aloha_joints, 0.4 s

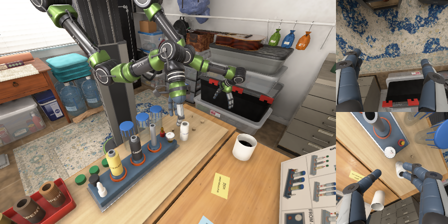R joints -30 33 84 -30 -89 -137, 633 38 1011, 0 0 -100, -94 34 0, 46, tips 0 -32 145, 12 31 146, -12 31 147. L joints 41 33 46 -27 -110 -43, 442 593 790, 0 0 -100, -100 0 0, 126, tips 0 75 145, 12 -74 147, -12 -74 147. Torso joints 658. Base. Camera 1014 -248 1383, -68 44 -59, 55 84 -1
[0.712, 0.583, 0.808, -0.463, -1.920, -0.753, 1.00, 0.000, 0.075, 0.145, 0.012, -0.074, 0.147, -0.012, -0.074, 0.147, -0.528, 0.583, 1.462, -0.516, -1.554, -2.392, 0.37, 0.000, -0.032, 0.145, 0.012, 0.031, 0.146, -0.012, 0.031, 0.147, 0.658, 0.000, 0.000, 0.000]

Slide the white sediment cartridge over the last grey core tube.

[0.711, 0.582, 0.811, -0.463, -1.922, -0.753, 1.00, 0.000, 0.075, 0.145, 0.012, -0.074, 0.147, -0.012, -0.074, 0.147, -0.598, 0.617, 1.297, -0.549, -1.470, -2.266, 0.37, 0.000, -0.032, 0.145, 0.012, 0.031, 0.146, -0.012, 0.031, 0.147, 0.658, 0.000, 0.000, 0.000]
